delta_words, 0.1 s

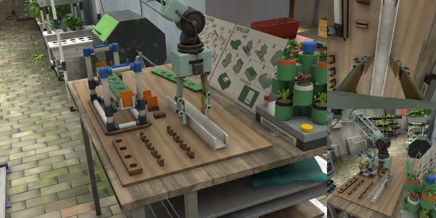R 69 577 1276, 0 100 0, 94 0 35, 72. Base. Camera 628, -3 39 92, 100 7 0

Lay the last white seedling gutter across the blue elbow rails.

R right 0 close 27
